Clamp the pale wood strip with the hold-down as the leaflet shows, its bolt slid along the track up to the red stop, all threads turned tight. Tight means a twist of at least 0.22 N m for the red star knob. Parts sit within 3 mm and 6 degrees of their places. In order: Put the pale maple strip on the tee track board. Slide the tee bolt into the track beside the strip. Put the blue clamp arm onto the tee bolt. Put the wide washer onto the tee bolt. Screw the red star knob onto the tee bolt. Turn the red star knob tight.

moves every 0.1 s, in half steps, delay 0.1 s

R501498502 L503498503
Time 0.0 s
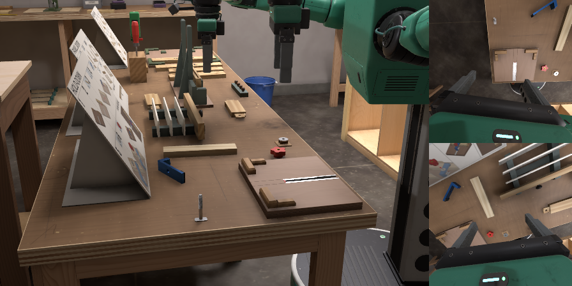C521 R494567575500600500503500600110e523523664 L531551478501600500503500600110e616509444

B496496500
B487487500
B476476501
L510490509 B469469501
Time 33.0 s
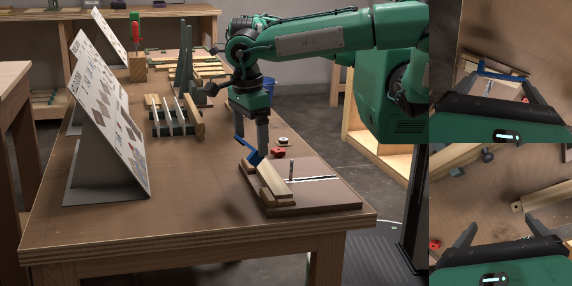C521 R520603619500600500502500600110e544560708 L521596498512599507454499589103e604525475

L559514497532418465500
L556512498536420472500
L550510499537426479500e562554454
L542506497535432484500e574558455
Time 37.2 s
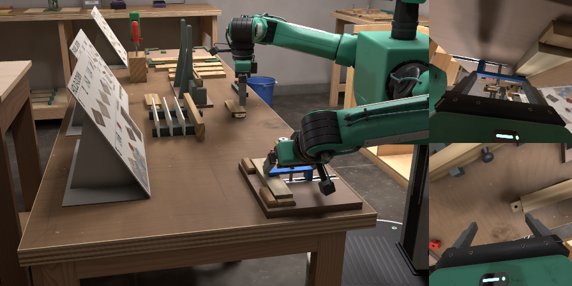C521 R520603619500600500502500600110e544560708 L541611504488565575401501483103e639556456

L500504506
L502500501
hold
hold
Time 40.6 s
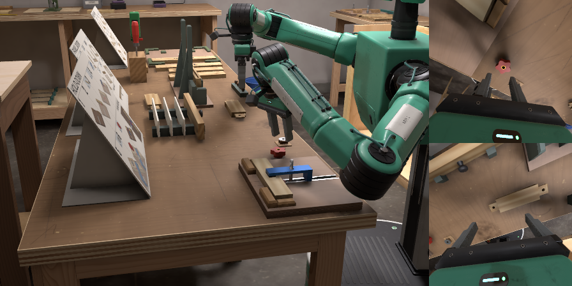C521 R520594637500600500502500600110e551558724 L543610553518598510447500585041e577597472

L495516581491552527500e442452541
L497512559495538519500e461464529
L497506534499522512500e478478519
L500502516503510505500e492494508
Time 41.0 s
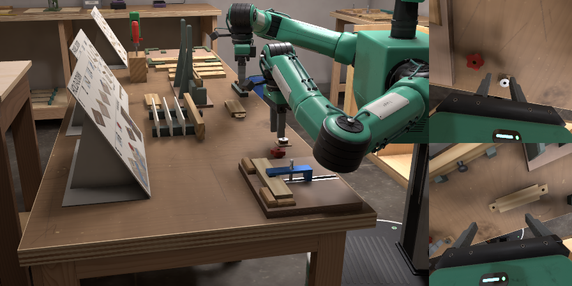C521 R520594638500600500502500600110e551558724 L542613569501600499481501598041e564586482

hold
hold
hold
hold
L509504506e500494500
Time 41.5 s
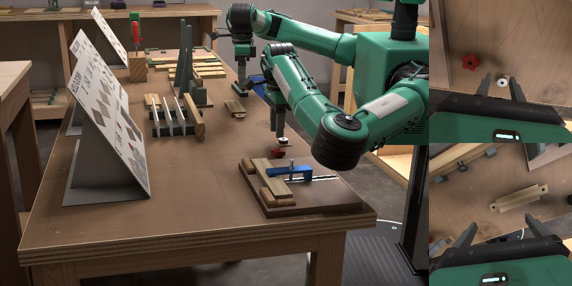C521 R520594637500600500502500600110e551558724 L542613569501600500482500598041e563586482

L518510511e500488500
L525518515e500486500
L527524515
L518522511
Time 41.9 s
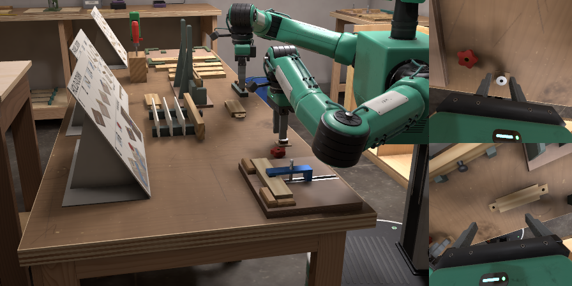C521 R520594637500600500502500600110e551557724 L545617572500600500482500598041e563584482

L507520504
L502510501
hold
hold
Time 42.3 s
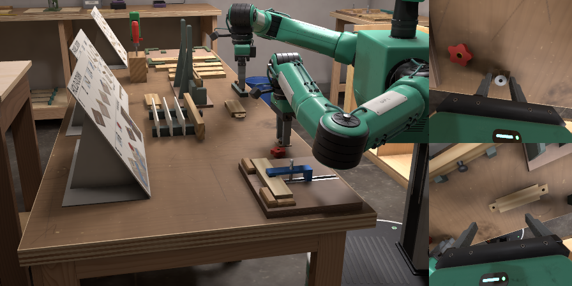C521 R520594637500600500502500600110e551558724 L547620572500600501482499598041e564585482

L502498501498500499476
hold
hold
hold
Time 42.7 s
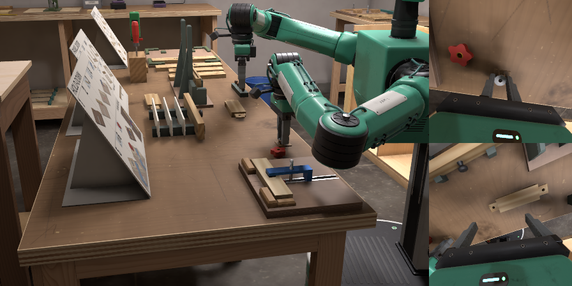C521 R520594637500600500502500600110e551558724 L547620572501600500482500598026e563585482

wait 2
L501482502
L502460501
Re500502500 L501434490501504502500e509444490
L499418471501510502500e525434477
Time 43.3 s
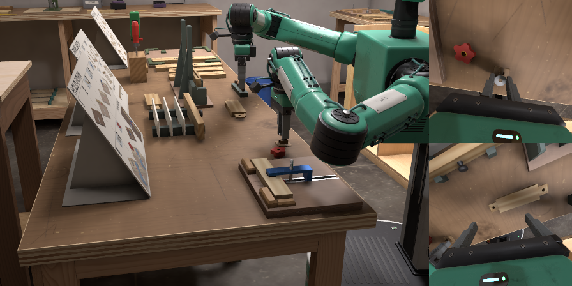C521 R520594637500600500502500600110e551558724 L547615572501600500483500598026e563583483

L496436437500522500500
L491470407501532498500
L490490390500536500500
L492496390499538502500
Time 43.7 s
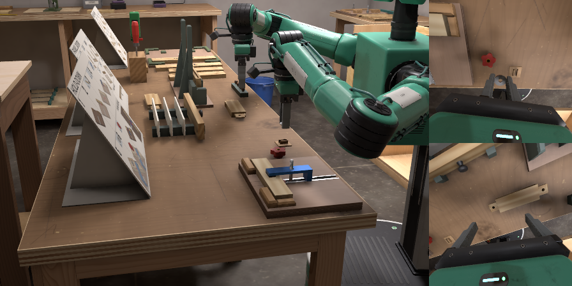C521 R520594637500600500502500600110e551558724 L545604556501600501501499600026e573576474

L490498390498538501500
L489498392498538499500e583504458
L491498392498538499500e582500464
L490498390499538502500
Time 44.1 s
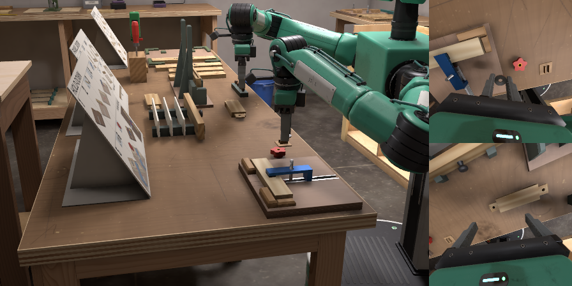C521 R520594637500600500502500600110e551558724 L542604532502600501530499596026e593578462

L491498394499536502500
L490496402498534501500
L495496426498526501500
L497498456498516501500
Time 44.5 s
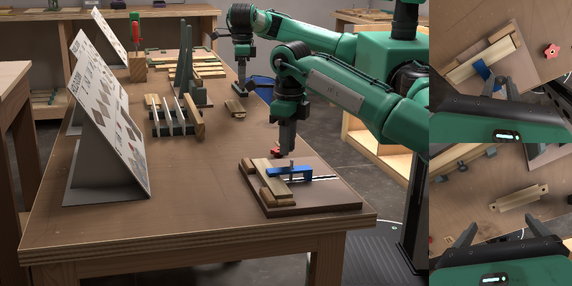C521 R520594637500600500502500600110e551558724 L540604510501600501553499585026e609579456

L499498481498508499500
hold
hold
L501498502499500502500
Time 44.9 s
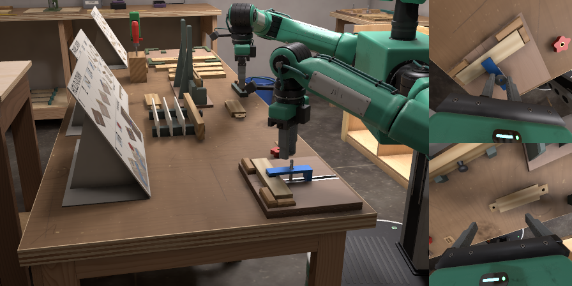C521 R520594637500600500502500600110e551558724 L539604506502600500558499582026e612579456

hold
hold
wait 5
L510500494498500499500
L516502488
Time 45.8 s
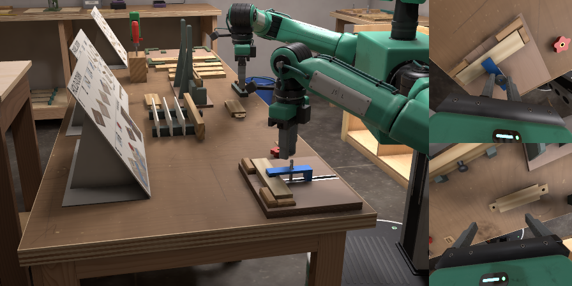C521 R520594637500600500502500600110e551558724 L539604506501600500558499582026e612579456

L513504489498500501500
L507506496
L504508499498500499500
L502506501
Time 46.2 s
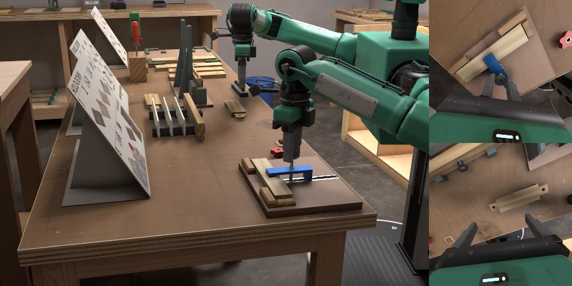C521 R520594637500600500502500600110e551558724 L541605503501600499558501582026e616579455

L501506502
L501506502
L502504501
hold
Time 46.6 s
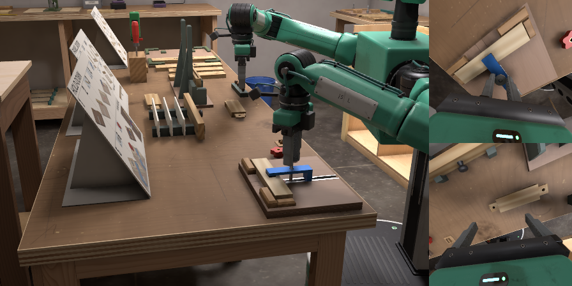C521 R520594637500600500502500600110e551558724 L541607503501600498558501582026e616579455

hold
hold
L501506502
L501512502
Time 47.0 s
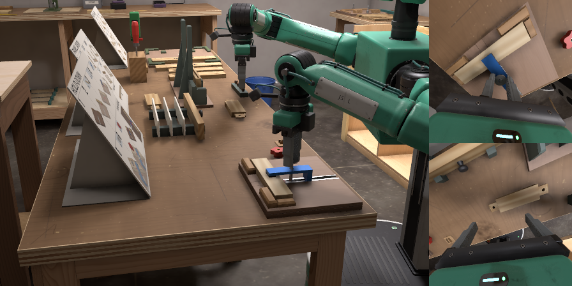C521 R520594637500600500502500600110e551558724 L541607503501600498558501582026e616579455

L502512501
L502508501
L501504502
hold
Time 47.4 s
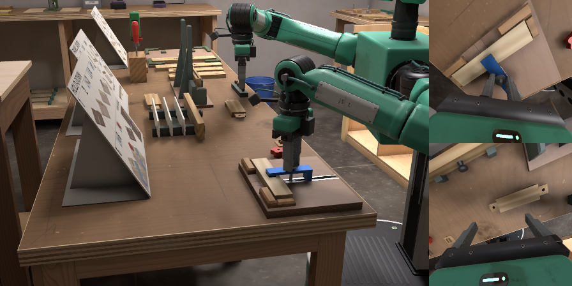C521 R520594637500600500502500600110e551558724 L541610503501600498558501582026e617579455

hold
hold
hold
L502494501500500500512
hold
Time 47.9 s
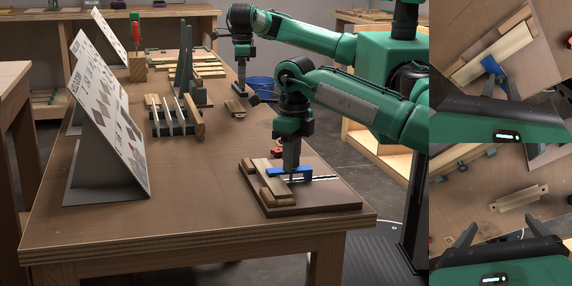C521 R520594637500600500502500600110e551558724 L541611503501600498558501582026e617579455

hold
L501496502
hold
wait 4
L501482502
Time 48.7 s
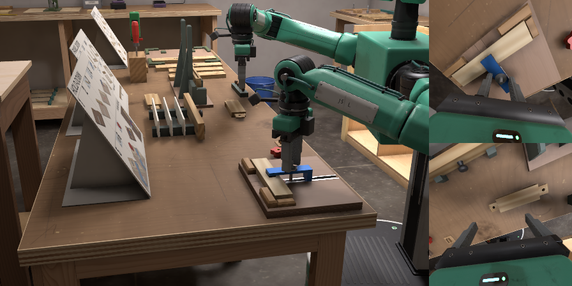C521 R520594637500600500502500600110e551558724 L541610503501600498558501582038e617579455

L503464505500498500518
L502442515500482500500
L501428529500464500500
L497436551500440500500e445486514
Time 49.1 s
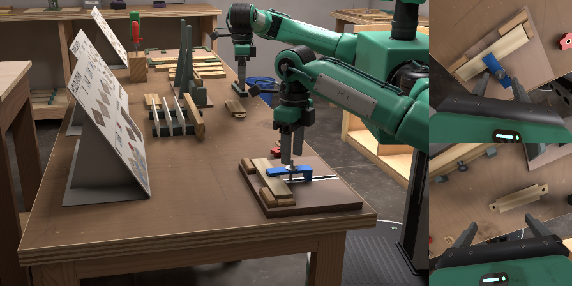C521 R520594637500600500502500600110e551558724 L542603504501600498553501585056e614579455

L497456567500418500500e442482516
L498486572502410501500e446494517
L498516572502408499500e455502515
L496536571502408499500e459504514
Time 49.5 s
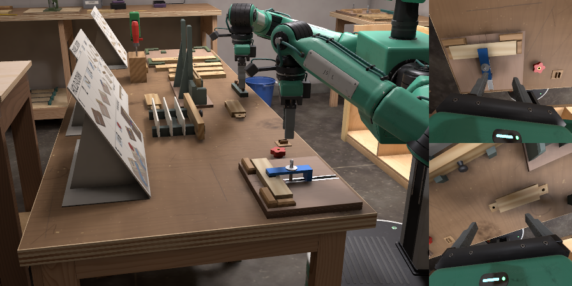C521 R520594637500600500502500600110e551558724 L541594517501600499500501600056e603576458

L496546571500408500500e459504516
L498554572500408500500e461508515
L496554569500410500500
L497548559500422500500
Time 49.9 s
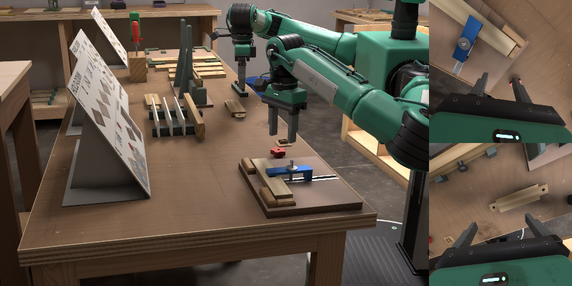C521 R520594637500600500502500600110e551558724 L540604532501600500436501577056e594577462

L498538547500438500500
L500522531502460501500
L502512517502480501500
L502504509500492500500
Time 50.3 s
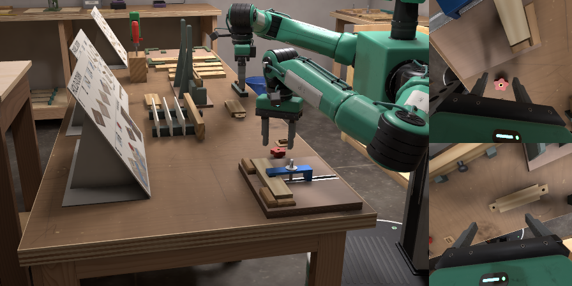C521 R520594637500600500502500600110e551558724 L539613543500600500408500538056e587580465

hold
hold
hold
L505502514
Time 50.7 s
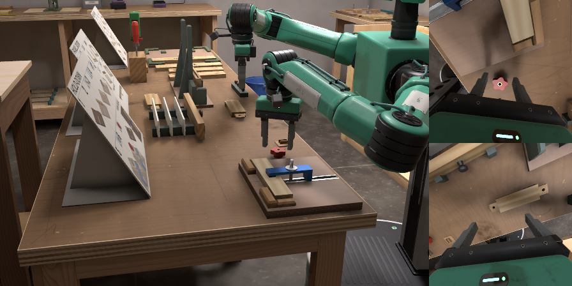C521 R520594637500600500502500600110e551558724 L539613543501600500407500537056e586580465

L509508527
L510518534499502502500
L509526529
L506528518
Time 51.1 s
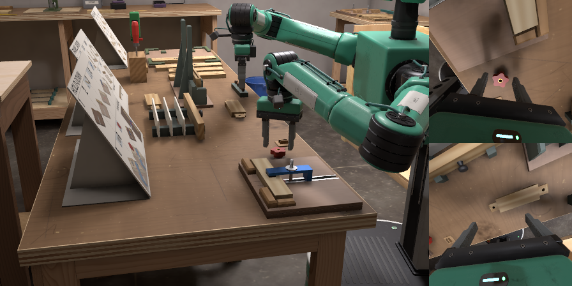C521 R520594637500600500502500600110e551558724 L540617549500600500407500537056e582581467

L502524507
L502514501
hold
hold
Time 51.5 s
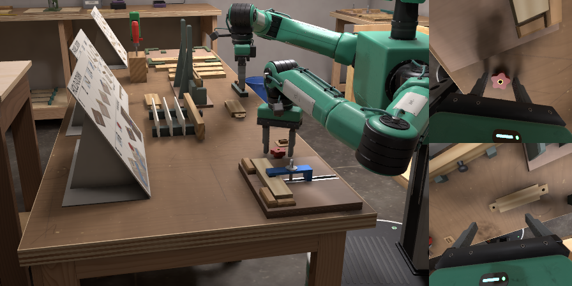C521 R520594637500600500502500600110e551558724 L541621550500600500407500537056e582582467

L501498502500500500474
hold
hold
hold
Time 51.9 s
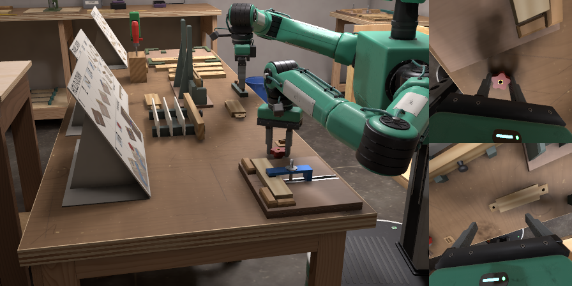C521 R520594637500600500502500600110e551558724 L540621550500600500407500537038e582582467

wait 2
L502480501
L502456501
Re499502498 L503426497500496500500e495470503
L502410484500490500500e502462499
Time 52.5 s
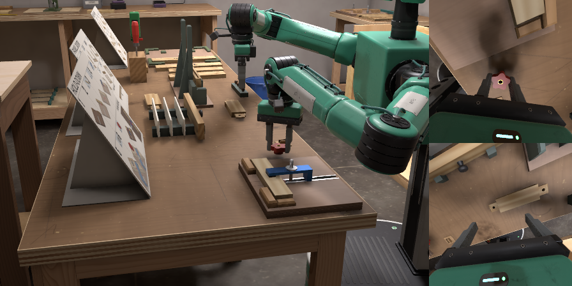C521 R520594637500600500502500600110e551558724 L541617550500600500407500537038e582581468

L507420450500474500500
L510446416501458498500
L511476395501446498500
L512496391498442499500
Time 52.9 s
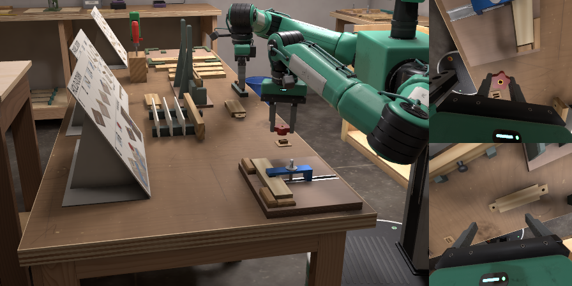C521 R520594637500600500502500600110e551558724 L542600536500600501401500514038e595575461

L512502390498440499500
L512500390498442499500
L511500393498444499500
L511502404498450499500
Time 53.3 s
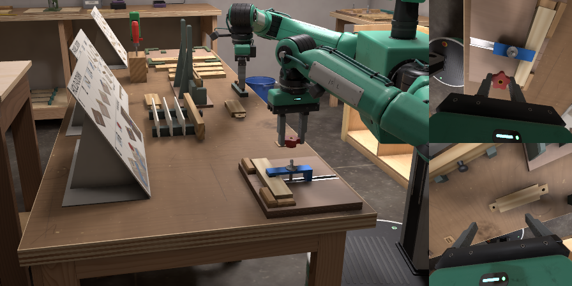C521 R520594637500600500502500600110e551558724 L544601512500600501405500470038e614577455

L509500428498462501500
L505500456498476501500
L503498480500488500500
hold
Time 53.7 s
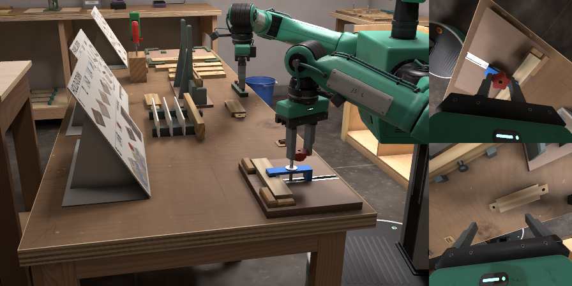C521 R520594637500600500502500600110e551558724 L545602498500600500415500447038e622577454

hold
hold
hold
L501498502
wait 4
L494498515
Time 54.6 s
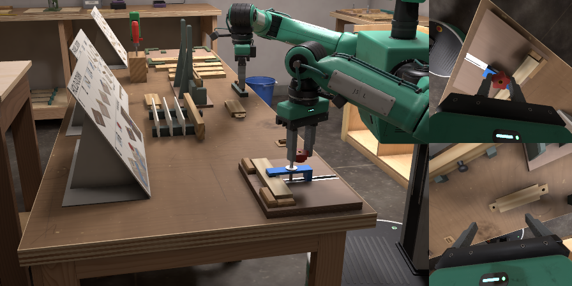C521 R520594637500600500502500600110e551558724 L545602498500600501416500446038e622577454

L487500527
L486504529
L490504522
L497506512
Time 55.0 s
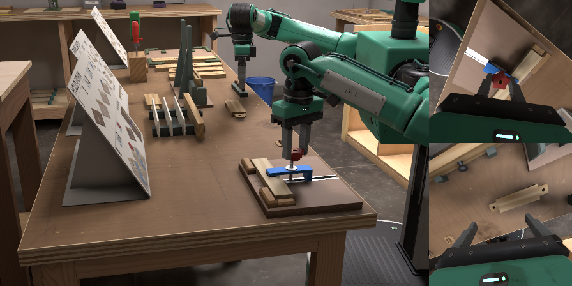C521 R520594637500600500502500600110e551558724 L542602502500600500416500446038e618577454

L501506504
L501508502
L501508502
hold
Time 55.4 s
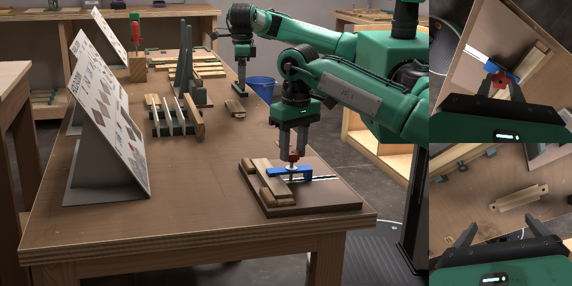C521 R520594637500600500502500600110e551558724 L542605503500600501416500446038e617578455

L502500501
hold
hold
L501504502
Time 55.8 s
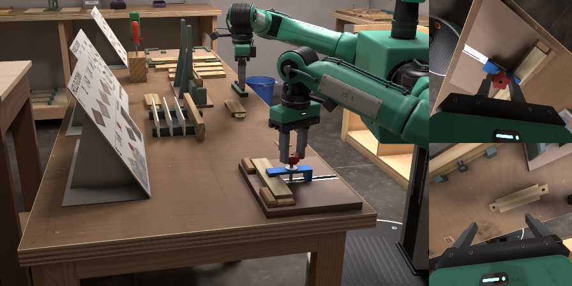C521 R520594637500600500502500600110e551558724 L542605503500600501416500446038e618578454

L501510502
L501512502
L502508501
hold
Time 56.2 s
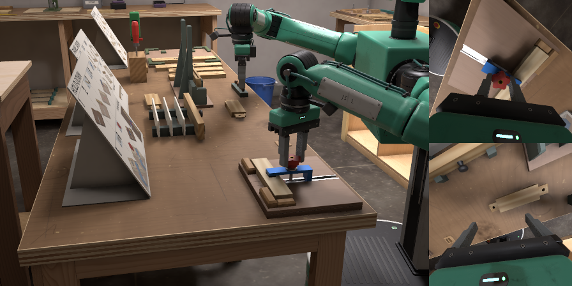C521 R520594637500600500502500600110e551558724 L542607503500600500416500446038e618578454

L502504501
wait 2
L501504502500548500500
L501504502498598501500
L501504502499616502500
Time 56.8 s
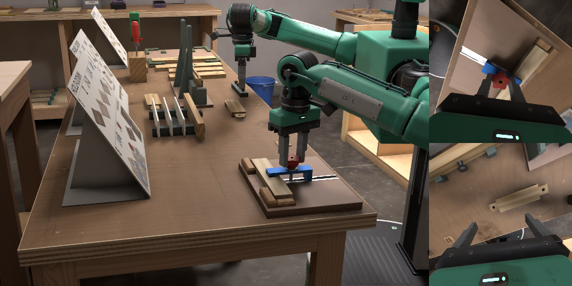C521 R520594637500600500502500600110e551558724 L542607503500600501409500458038e618578454

L502504501500616500500
L502504501500616500500
L502504501499618502500
L503504503499618502500
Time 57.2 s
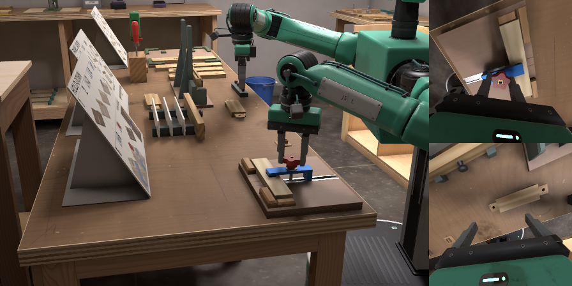C521 R520594637500600500502500600110e551558724 L542607503500600501409500542038e618578454

L501504502499616502500
L501504502499616502500
L501504502499618502500
Re500502500 L501504502499618502500e500496500
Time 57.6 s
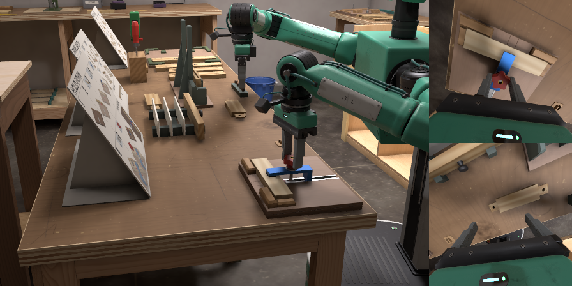C521 R520594637500600500502500600110e551558724 L542608503500600501485499599038e618579454

L501504502499616502500
L502504501499616502500
L501504502499618502500
L501504502499618502500
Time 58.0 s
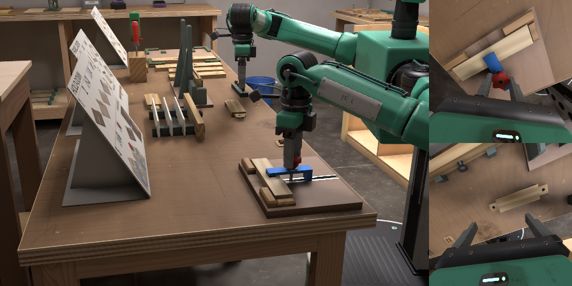C521 R520594637500600500502500600110e551558724 L542608503500600500566500575038e618578454

L501504502499616502500
L501504502499616502500
L501504502499618502500
L501504502499618502500
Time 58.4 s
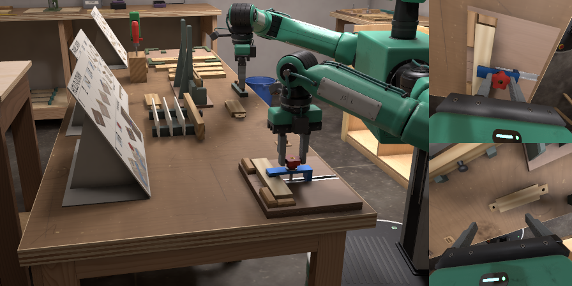C521 R520594637500600500502500600110e551558724 L542608503500600500600500497038e618579454

L501504502500616500500
L501504502500618500500
L502504501500616500500
Re500502500 L502504501501616502500e504494499
